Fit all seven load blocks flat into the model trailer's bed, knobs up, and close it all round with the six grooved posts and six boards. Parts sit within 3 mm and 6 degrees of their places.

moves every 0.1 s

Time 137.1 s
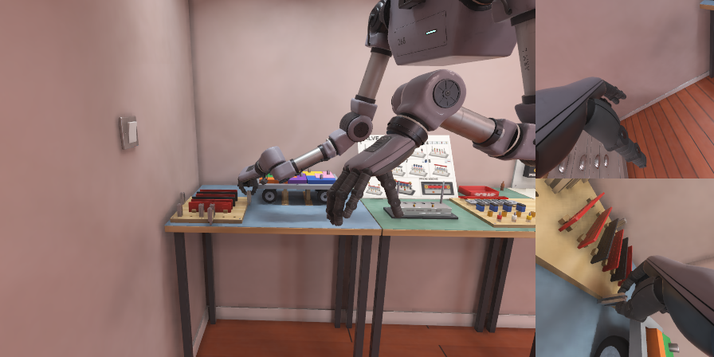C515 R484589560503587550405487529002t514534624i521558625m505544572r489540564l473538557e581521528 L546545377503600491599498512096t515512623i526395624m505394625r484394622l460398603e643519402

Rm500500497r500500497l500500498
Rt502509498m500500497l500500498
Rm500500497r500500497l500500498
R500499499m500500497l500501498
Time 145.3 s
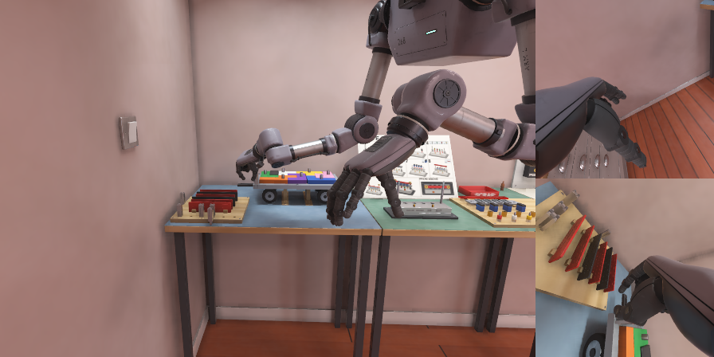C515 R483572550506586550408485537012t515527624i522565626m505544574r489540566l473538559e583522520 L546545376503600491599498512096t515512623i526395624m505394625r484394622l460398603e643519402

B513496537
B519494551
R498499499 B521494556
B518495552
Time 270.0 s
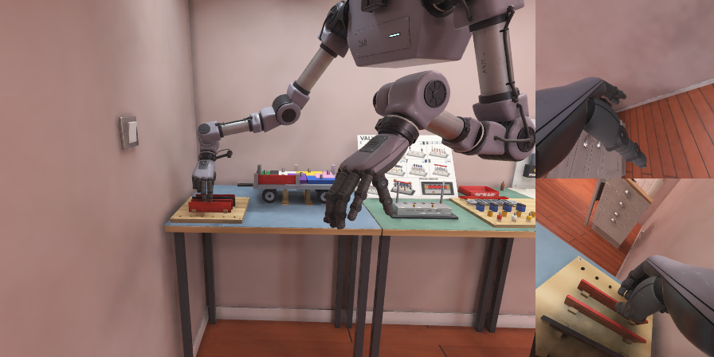C515 R449587529500600500495500400013t515533624i522561625m505561625r489540566l473538559e520506548 L543545376505600492595498532096t515512623i526395624m505394625r484394622l460398603e633519422

R500518500
R500515500
R500509500
hold
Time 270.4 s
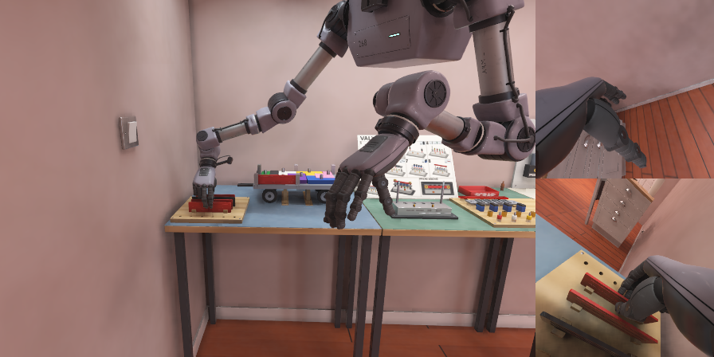C515 R449592529500600500495500400013t515533624i522561625m505561625r489540566l473538559e516505544 L544545376505600492595498532096t515512623i526395624m505394625r484394622l460398603e633519422

hold
Rt500501500i500498500m500498500
Rt500505500i499495500m500495500
Ri499495500m500495500
Rt500504500i499494500m500494500
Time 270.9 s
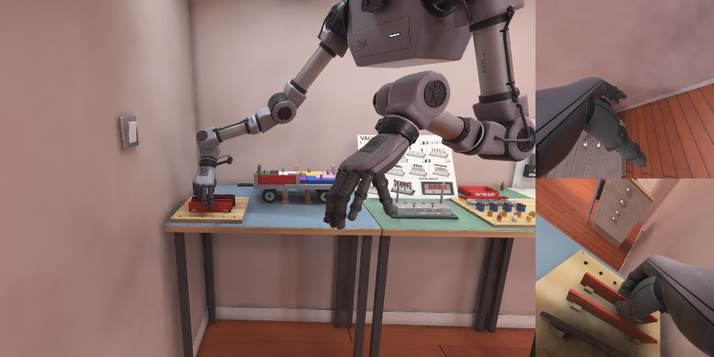C515 R449592529500600500495500400005t515537624i521557626m505557626r489540566l473538559e516505544 L543545376505600492595498532096t515512623i526395624m505394625r484394622l460398603e633519422

Rt500504500i499494500m500494500
Rt500504500
Rt500504499i500498499m500499499
Rt501510496i500497498m500497497r500500497l500500498
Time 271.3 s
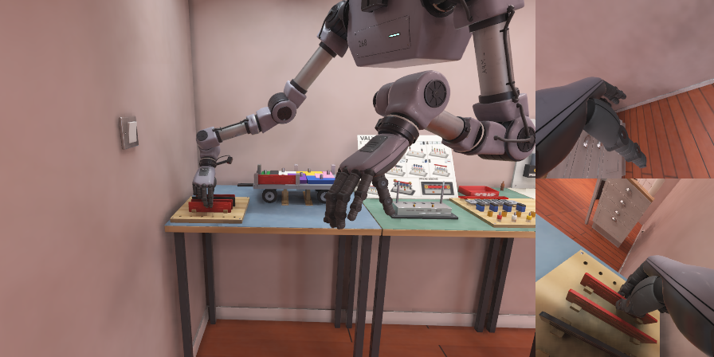C515 R449591529500600500495500400001t515537625i521553626m505553626r489540566l473538559e516505544 L543545376505600492595498532096t515512623i526395624m505394625r484394622l460398603e633519422

Rt502514494i500495497m500495496
Rt502512495r500500497l500500497
Rt501512496i499492497m500493497r500500497
Rl500500498
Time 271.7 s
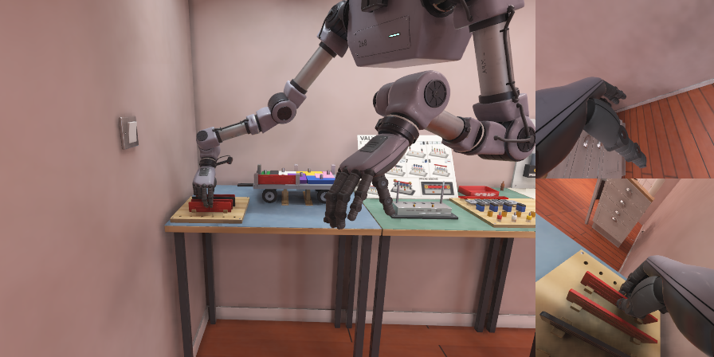C515 R449592529500600500495500400000t515540624i521554625m505554625r489540562l473538556e516505544 L543545376505600492595498532096t515512623i526395624m505394625r484394622l460398603e633519422

Rr500500497l500500498
R500499500
R499495500r500501497l500501498
R500489501
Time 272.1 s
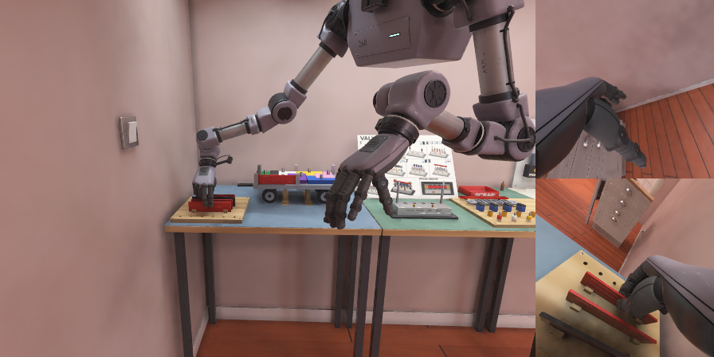C515 R448591529500600500495500400000t515539624i521553625m505553625r489540559l473538554e517505545 L544545376505600492595498532096t515512623i526395624m505394625r484394622l460398603e633519422

R500484501t502513496r500501498l500501498
R501482500
R500476499m500494497r500501498l500501498
R500472500
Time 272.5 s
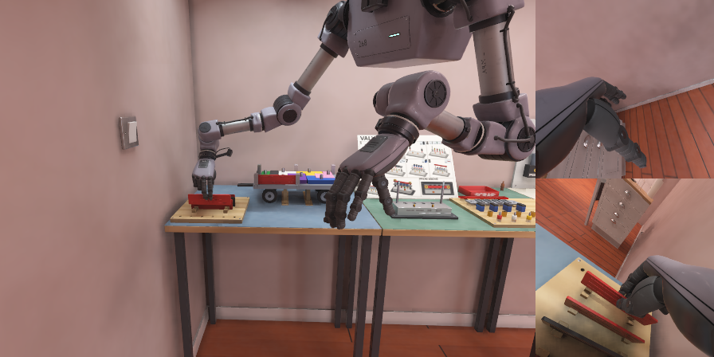C515 R449583529500600500495500400000t515539624i521554625m505553625r488542557l473539552e522507550 L544545376505600492595498532096t515512623i526395624m505394625r484394622l460398603e633519422

R500475501
R500483500
R500491499
hold
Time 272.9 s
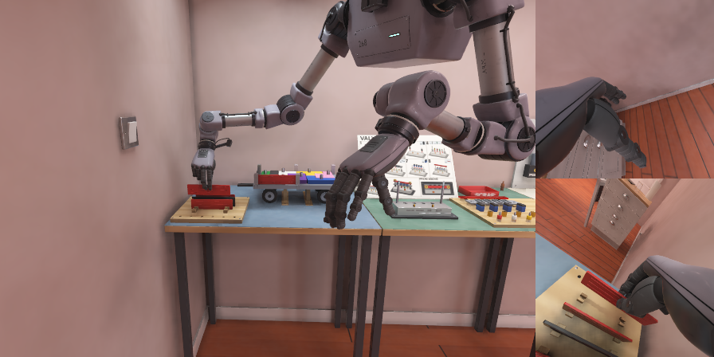C515 R449574529500600500495500400000t515539624i521554625m505553625r488542556l472540551e524507554 L543545376505600492595498532096t515512623i526395624m505394625r484394622l460398603e633519422

R500500500
hold
hold
hold
R501498503500503500500
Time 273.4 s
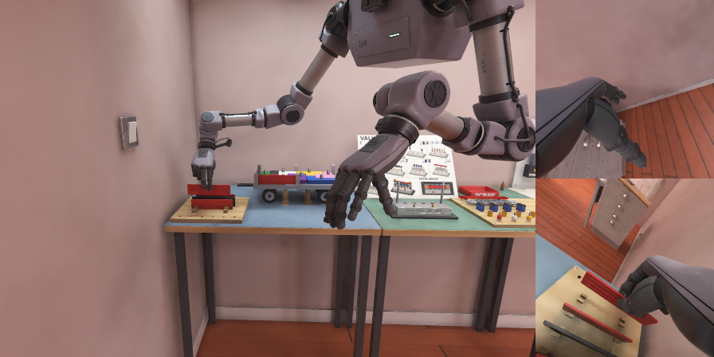C515 R449574529500600500495500400000t515539624i521554625m505553625r488542556l472540551e524507554 L543545376505600492595498532096t515512623i526395624m505394625r484394622l460398603e633519422

R501496506500508500500
R502494510500513500500
R503491513500517500500
R503489516500521500500
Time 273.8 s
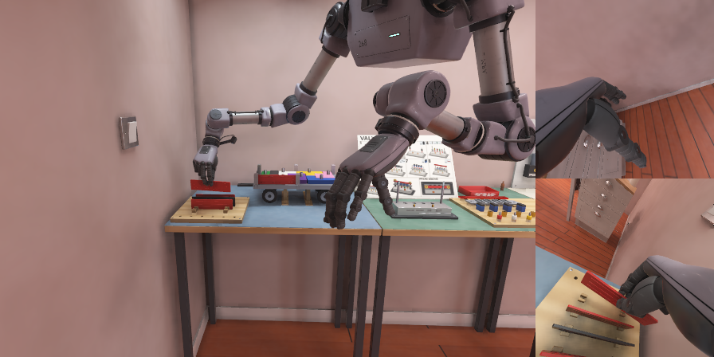C515 R449571533500600500474500404000t515539624i521554625m505553625r488542556l472540551e530507561 L543545376505600492595498532096t515512623i526395624m505394625r484394622l460398603e633519422

R503488518499524501500
R504488518499525501500
R505488518499526500500
R504487518500526500500
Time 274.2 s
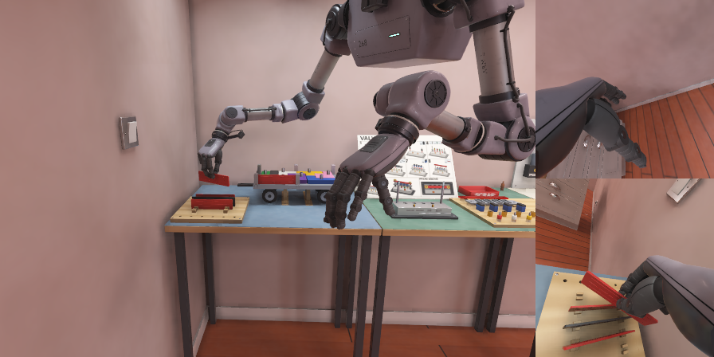C515 R451566541500600500440500420000t515539624i521554625m505553625r488542556l472540551e541504574 L544545376505600492595498532096t515512623i526395624m505394625r484394622l460398603e634519421

R503487518500525501500
R503488518499525501500
R504488518499525500500
R504488518500525500500
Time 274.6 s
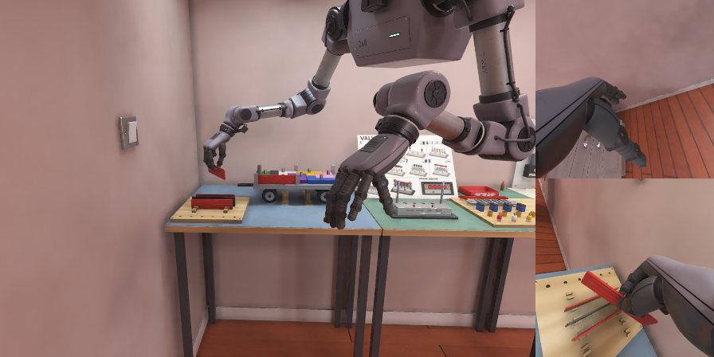C515 R453560549499600499415499447000t515539624i521554625m505553625r488542556l472540551e549498584 L544545376505600492595498532096t515512623i526395624m505394625r484394622l460398603e634519421

R503488517500525501500
R504489515500523501500
R503490513500519501500
R502493510500514500500
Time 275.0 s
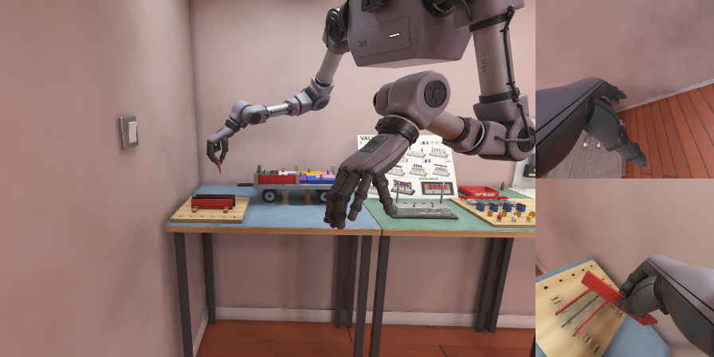C515 R454556555498600500403498476000t515539624i521554625m505553625r488542556l472540551e554495589 L544545376505600492595498532096t515512623i526395624m505394625r484394622l460398603e634519422

R501496506500509500500
R500498503500505500500
hold
hold
hold
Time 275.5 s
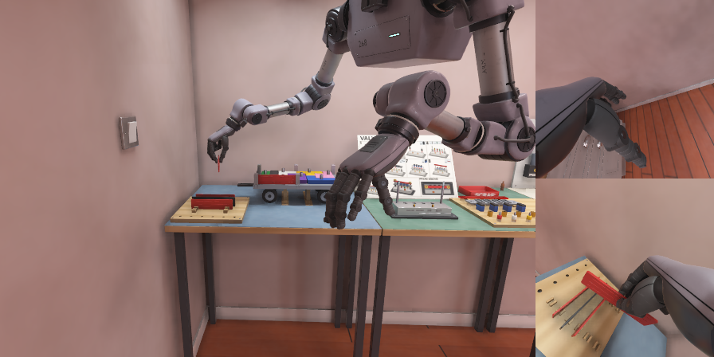C515 R454555556498600500402498482000t515539624i521554625m505553625r488542556l472540551e555494589 L543545376505600492595498532096t515512623i526395624m505394625r484394622l460398603e633519422

B500501499
B501504491
B502509477
B504515460
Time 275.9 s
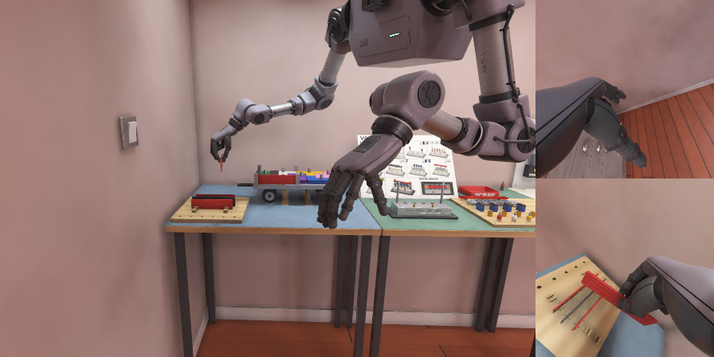C515 R458555560498600500401498487000t515539624i521554625m505553625r488542556l472540551e559494589 L539545376505600492596498528096t515512623i526395624m505394625r484394622l460398603e632519419

B505520446
B506524437
B507526431
B507526431
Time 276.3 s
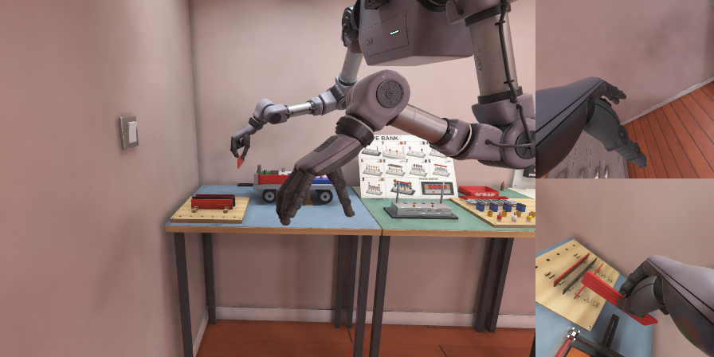C515 R478555574498600500400498506000t515539624i521554625m505553625r488542556l472540551e580494583 L522545378503600491600498509096t515512623i526395624m505394625r484394622l460398603e622519403

R500500500 B507524435
B506522442
B505518453
B503512468
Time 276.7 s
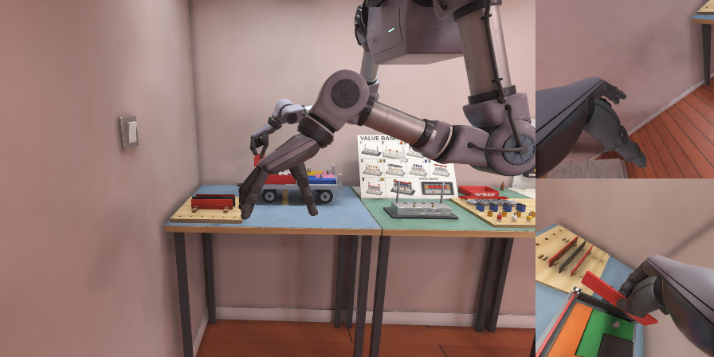C515 R496555583498600500402498522000t515539624i521554625m505553625r488542556l472540551e600494575 L507545382502600490600498493096t515512623i526395624m505394625r484394622l460398603e609519390

B501505484
hold
R500500501
hold
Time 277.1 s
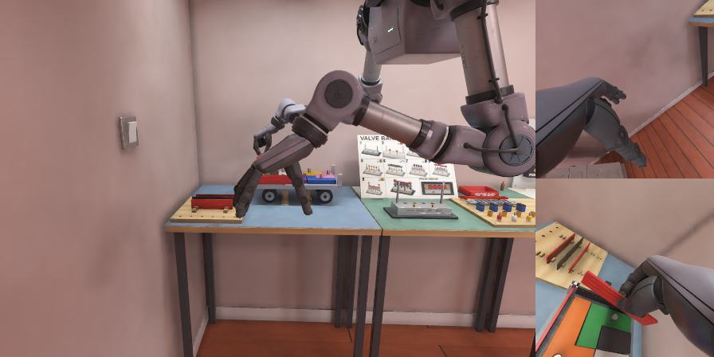C515 R497555584498600501403498524000t515539624i521554625m505553625r488542556l472540551e603494573 L506545383501600491600498491096t515512623i526395624m505394625r484394622l460398603e607519388

hold
hold
R502500502500504500500
R503501505500508500500
R506502508500513500500
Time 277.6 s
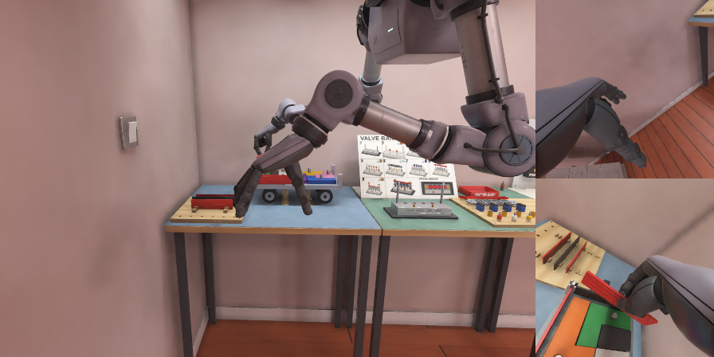C515 R498555585498600501404498529000t515539624i521554625m505553625r488542556l472540551e603494573 L506545383501600491600498491096t515512623i526395624m505394625r484394622l460398603e607519388

R507502511500517500500
R509502513501521500500
R511503514501524500500
R511503514501525501500
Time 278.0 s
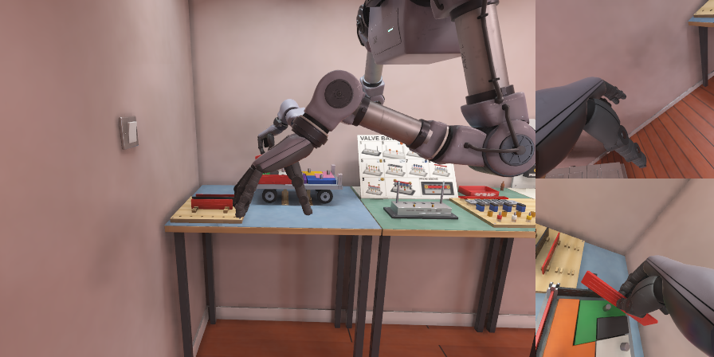C515 R502556590498600502418498557000t515539624i521554625m505553625r488542556l472540551e605497570 L506545383501600491600498491096t515512623i526395624m505394625r484394622l460398603e607519388

R511503515501525500500
R510502516500525500500
R510503515500526500500
R511503515501526500500
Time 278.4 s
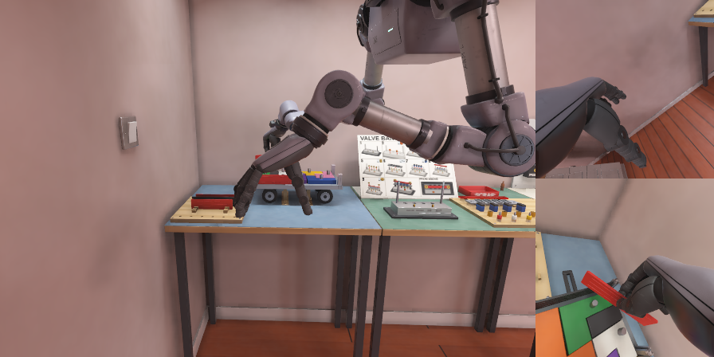C515 R507557597498600502445497583000t515539624i521554625m505553625r488542556l472540551e603500566 L506545383501600491600498491096t515512623i526395624m505394625r484394622l460398603e607519388

R511503515501525500500
R511502516501525499500
R510502515501524499500
R509503512501522500500
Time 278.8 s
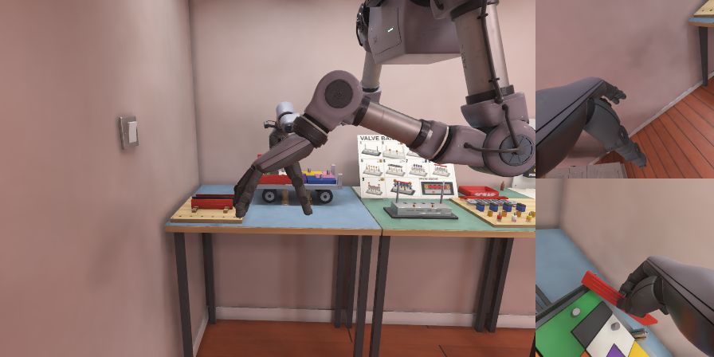C515 R511558604500600504479496598000t515539624i521554625m505553625r488542556l472540551e599504563 L506545383501600490600498491096t515512623i526395624m505394625r484394622l460398603e607519388

R508503511500519500500
R506502509500514499500
R504500506500509499500
hold
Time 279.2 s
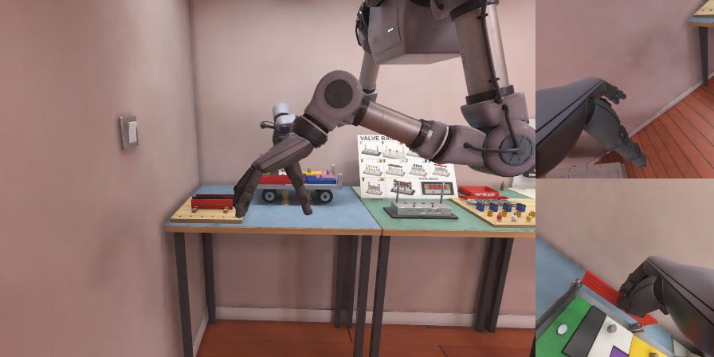C515 R514559607501600503500497600000t515539624i521554625m505553625r488542556l472540551e595505562 L506545383501600491600498491096t515512623i526395624m505394625r484394622l460398603e607519388

R501500501501501500500
hold
hold
hold
hold
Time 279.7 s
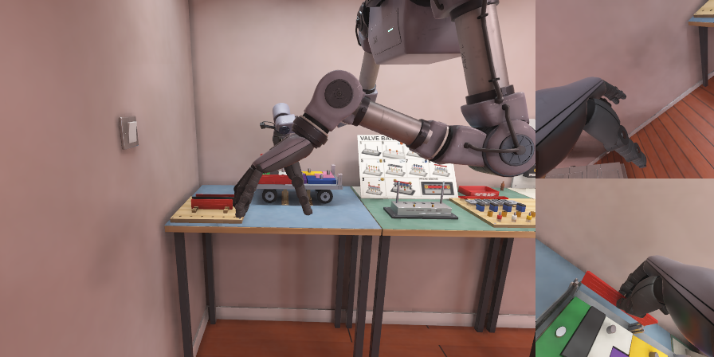C515 R515559608501600504501496600000t515539624i521554625m505553625r488542556l472540551e595505562 L506545383501600491600498491096t515512623i526395624m505394625r484394622l460398603e607519388

R499503499t502514495i500494498m500495498r500501500l500501500
R498506499
R499506500499500500500
R500506500
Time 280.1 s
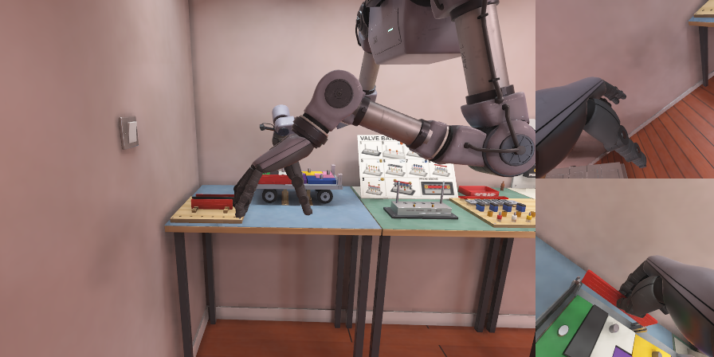C515 R514562607501600503501497600000t515540624i521555626m505554626r488543556l472541551e594506561 L506545383501600490600498491096t515512623i526395624m505394625r484394622l460398603e607519388

R500506500
R500507499
R500509500
R500512500
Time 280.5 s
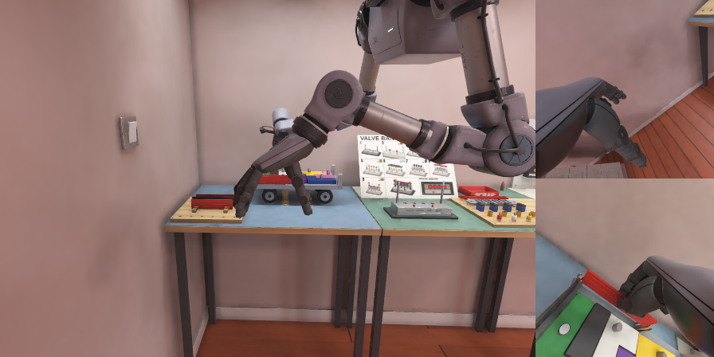C515 R514565607501600503501497600000t515540624i521555626m505554626r488543556l472541551e593508559 L506545383501600491600498491096t515512623i526395624m505394625r484394622l460398603e607519388

R500513500
R500514500
R500513500
R500512500
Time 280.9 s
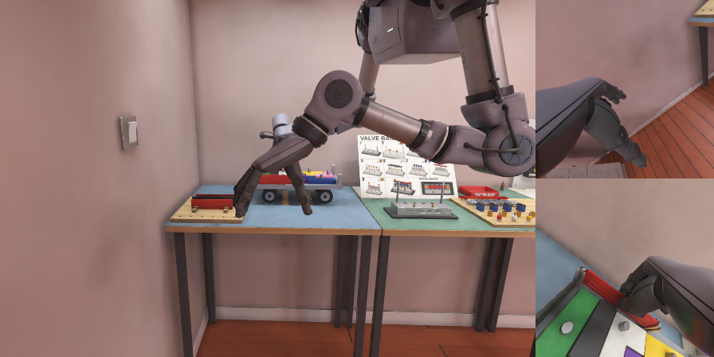C515 R514571607501600503501497600000t515540624i521555626m505554626r488543556l472541551e591510556 L506545383501600490600498491096t515512623i526395624m505394625r484394622l460398603e607519388

R501510500
R501507500
R501506500
hold
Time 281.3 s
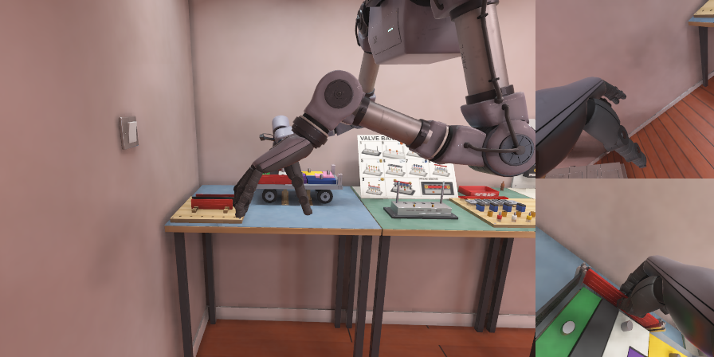C515 R514572607500600504501496600000t515540624i521554626m505554626r488543556l472541551e591510555 L506545383501600491600498491096t515512623i526395624m505394625r484394622l460398603e607519388

hold
R501499500
R501492500
R501486500
R501480500
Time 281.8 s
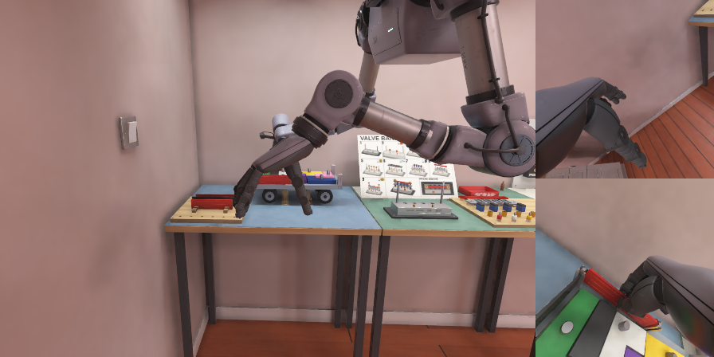C515 R514569607500600504501496600000t515540624i521555626m505554626r488543556l472541551e592509557 L506545383501600491600498491096t515512623i526395624m505394625r484394622l460398603e607519388

R500480500t501512495i499492497m500493496
R500481500
R500484500
R500486500
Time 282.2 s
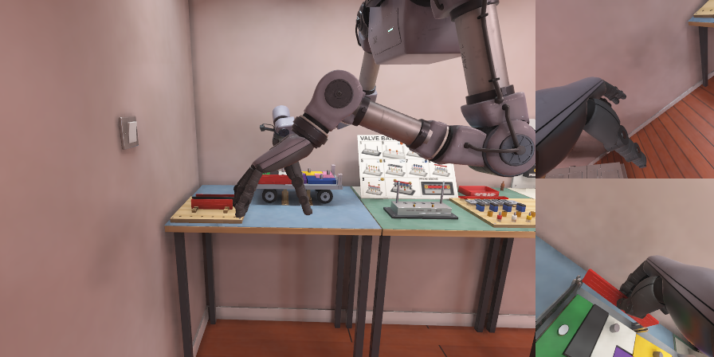C515 R514561607500600504501496600000t515540624i521554626m505553625r488543556l472541551e594506561 L506545383501600491600498491096t515512623i526395624m505394625r484394622l460398603e607519388

Rm500495497
R500497500
hold
hold
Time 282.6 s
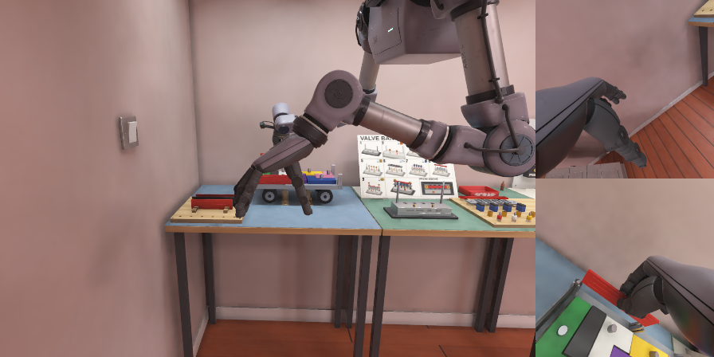C515 R514559607501600503501497600000t515540624i521554626m505554625r488543556l472541551e594505562 L506545383501600491600498491096t515512623i526395624m505394625r484394622l460398603e607519388

hold
hold
hold
R499500501
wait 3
R500501500501499500500
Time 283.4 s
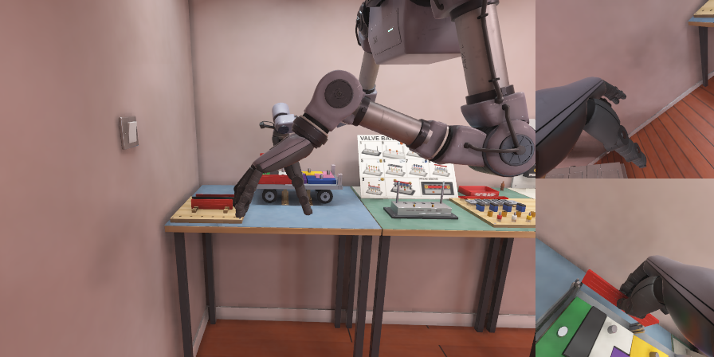C515 R514559607501600503501497600000t515540624i521554626m505554625r488543556l472541551e594505562 L506545383501600491600498491096t515512623i526395624m505394625r484394622l460398603e607519388

R500503499502499499500
R500504499503500499500
R500503499503500500500
R500503500503499500500
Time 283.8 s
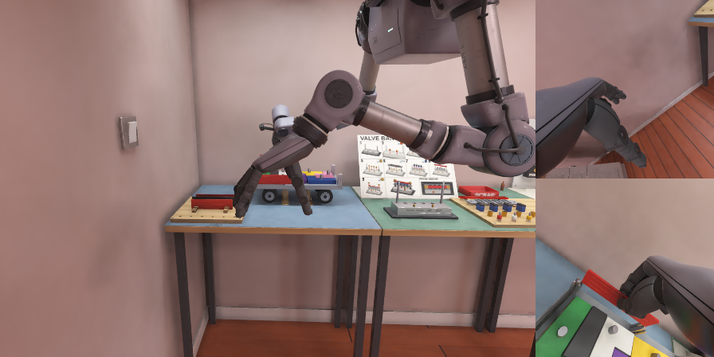C515 R514561607501600507501493600000t515540624i521554626m505554625r488543556l472541551e594507560 L506545383501600490600498491096t515512623i526395624m505394625r484394622l460398603e607519388

R501504500502499500500
R500506499
R500507500
R500508500
